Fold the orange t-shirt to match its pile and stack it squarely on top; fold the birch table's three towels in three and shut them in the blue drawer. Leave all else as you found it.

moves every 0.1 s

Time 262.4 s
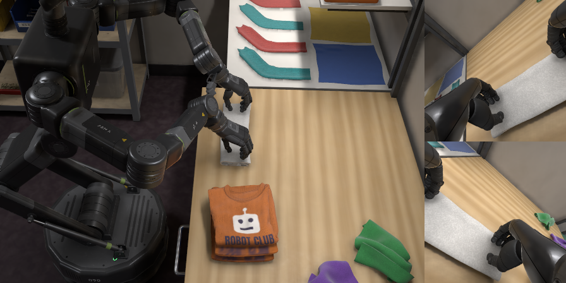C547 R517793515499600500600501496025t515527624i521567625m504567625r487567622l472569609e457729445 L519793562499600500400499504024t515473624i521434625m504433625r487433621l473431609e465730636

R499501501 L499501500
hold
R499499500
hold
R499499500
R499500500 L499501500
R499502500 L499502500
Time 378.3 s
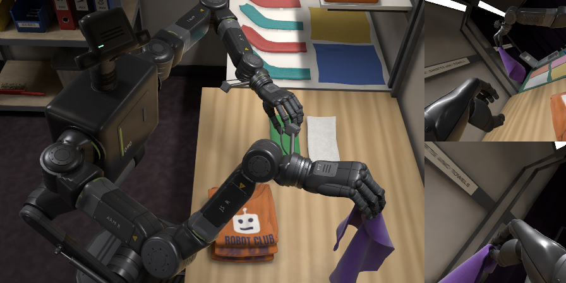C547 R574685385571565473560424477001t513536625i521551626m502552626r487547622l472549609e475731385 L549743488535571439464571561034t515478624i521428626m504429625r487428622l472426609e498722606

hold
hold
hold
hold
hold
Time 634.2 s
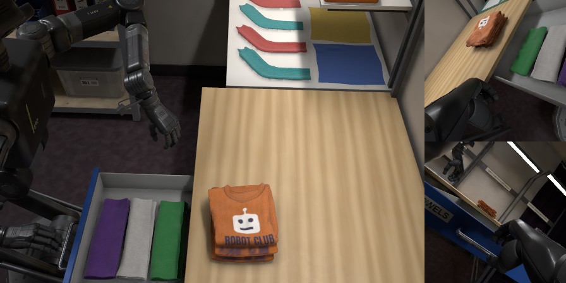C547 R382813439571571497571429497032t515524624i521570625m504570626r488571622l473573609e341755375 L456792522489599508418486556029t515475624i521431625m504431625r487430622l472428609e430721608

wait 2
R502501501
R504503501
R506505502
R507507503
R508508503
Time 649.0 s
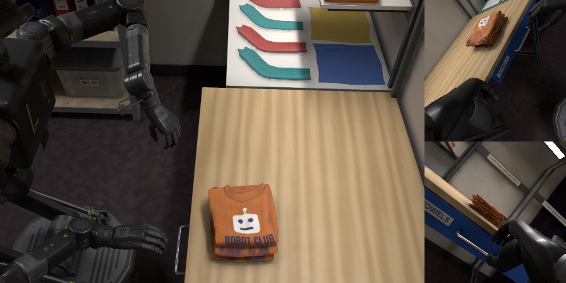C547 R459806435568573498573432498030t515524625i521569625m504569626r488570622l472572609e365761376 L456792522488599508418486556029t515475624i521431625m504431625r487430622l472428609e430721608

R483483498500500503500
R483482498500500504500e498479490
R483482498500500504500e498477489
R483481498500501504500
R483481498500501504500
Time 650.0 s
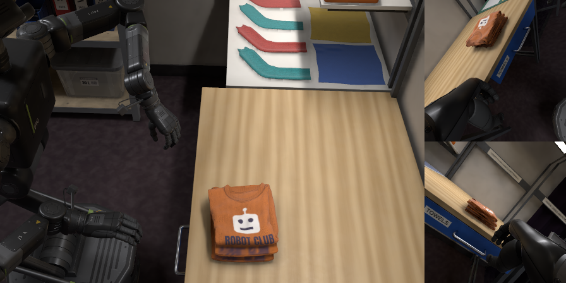C547 R442790433559581498581441497030t515524625i521569625m504569626r488570622l472572609e361740367 L456792522488599508418486556029t515475624i521431625m504431625r487430622l472428609e430721608

hold
hold
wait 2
R500499500t500497500i500503500m500503500r500502500l500502500 L499499502t500503500i500497500m500497500r500497500l500497500
Rt500492500i500508500m500508500r500508500l500508500 L498498504500499500500t500509500i500492500m500492500r500492500l500492500
R500499499t500487500i500513500m500513500r500513500l500513500 L496497506500498499500t500514500i500487500m500487500r500487500l500488500
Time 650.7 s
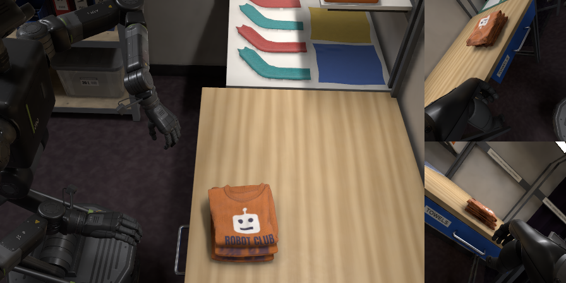C547 R442790432558581498581442497040t515520625i521574625m504575626r487575622l472577609e361739367 L456792522488599508418486555040t515481624i521426625m504425625r487425622l472423609e429721608

R499499498t500484500i500516500m500516500r500515500l501513500 L495496507499497499500t500517500i500484500m500484500r500485500l501487500
R499499497t500482500i500517500m500517500r500517500l501512499 L494496508499497499500t500518500i500483500m500483500r500483500l501487499
R500499498t500482500i500516501m500517500r500516500l500512497 L494496509499497499500t500517500i500484500m500483500r500483500l500487497
R500499498i500511500r500512500 L494496509500497499500i500489500l500491497
R500499497l499507497 L493496509500496499500l499493497
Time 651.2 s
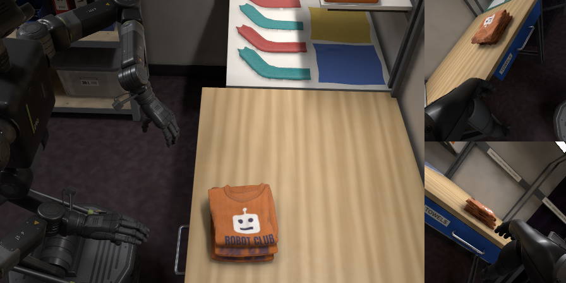C547 R442790431558581498581441497089t515495625i521598626m504598626r487599622l473596606e361737367 L453790526490599506415488551088t515505624i521402625m504402625r487401622l473403606e426721612

R499499497 L493496509499496499500
R500500497 L493496509499496499500
R500500498 L494495509499497499500
R500499497 L494495509500497499500
R500499497 L494496509500496499500
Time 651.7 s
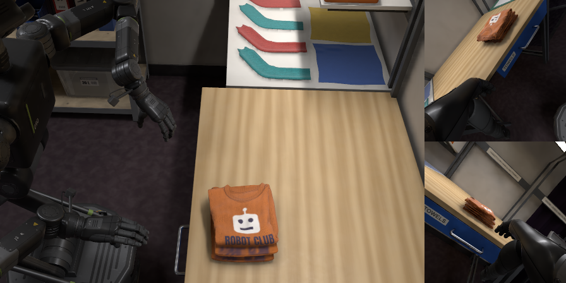C547 R442790429558581498581442497090t515494625i521599625m504599626r487600622l472599605e360735366 L450788530492600505411491545090t515506624i521401625m504401625r487400622l472400605e422721617

R500499497 L493496509500496499500
R500499497 L493496509499497499500
R499499498 L494496509499497499500
R499499498 L494496509499497500500
R500499498 L495496508500497500500
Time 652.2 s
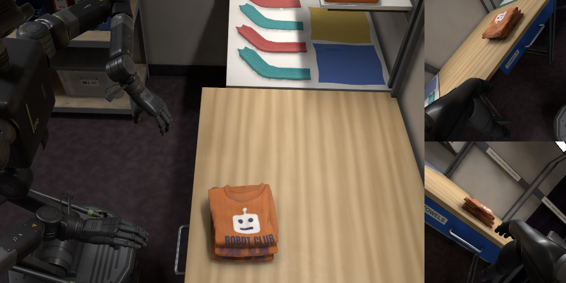C547 R442790428558581498581441497090t515494625i521599625m504599626r487600622l472599605e360732366 L446786535493600503409492540090t515506624i521401625m504401625r487400622l472400605e418721621

R501499498 L496497506
L497498504500498499500
hold
R500499500
hold
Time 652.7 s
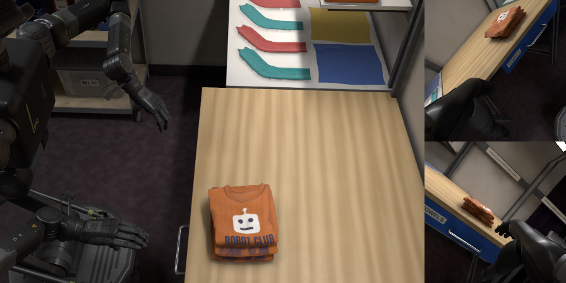C547 R442790427559581498581441497090t515494625i521599625m504599626r487600622l472599605e360732366 L445785536494600503408493538090t515506624i521401625m504401625r487400622l472400605e416721622

hold
hold
hold
hold
hold
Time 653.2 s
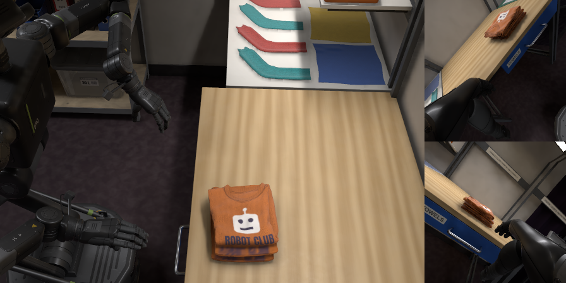C547 R442790427558581498581441497090t515494625i521599625m504599626r487600622l472599605e360731366 L445785536494600503408493538090t515506624i521401625m504401625r487400622l472400605e416721622

hold
hold
hold
hold
hold
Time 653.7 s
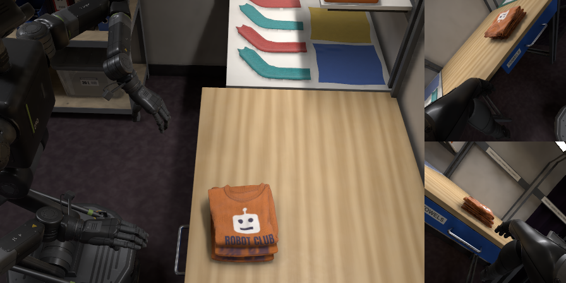C547 R442790427558581498581441497090t515494625i521599625m504599626r487600622l472599605e360731366 L445785536494600503408493538090t515506624i521401625m504401625r487400622l472400605e416721622

done
